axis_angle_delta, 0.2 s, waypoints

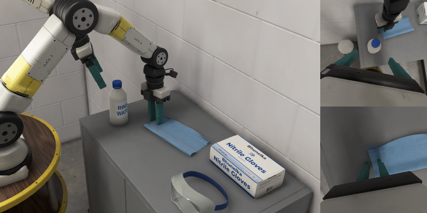R 636 -154 913, 1 -5 -100, 20 -98 5, 29. L 463 -55 1098, 35 -13 -93, -33 -94 0, 110. Camera -32 -1210 1736, 47 72 -52, 84 -54 1

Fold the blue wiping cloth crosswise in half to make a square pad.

right position: 0.1 -0.5 -0.2; rotation: -0.38 0.36 -0.85 0.3; gripper: 0.9
left position: 0.0 0.0 0.0
